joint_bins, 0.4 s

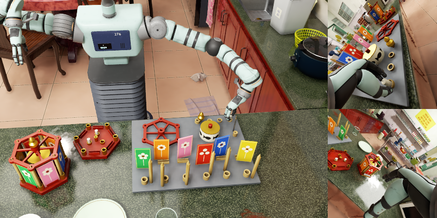R joints 146 117 -93 129 -113 104 -170, 387 -338 354, 0 0 -100, 100 0 0, 81, tips 13 -10 103, 18 89 104, 3 90 105. L joints 30 75 -9 59 137 -92 -47, 490 555 41, 0 0 -100, -62 78 0, 25, tips 13 -21 105, 18 -58 105, 3 -59 105. Torso joints 175. Base. Camera 1485 156 1036, -73 6 -68, 8 100 0

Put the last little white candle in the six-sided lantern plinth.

128 128 128 128 128 128 128 255 128 128 128 128 128 128 128 128 128 128 128 128 128 128 128 128 30 129 123 127 129 132 127 128 132 125 128 128 128 128
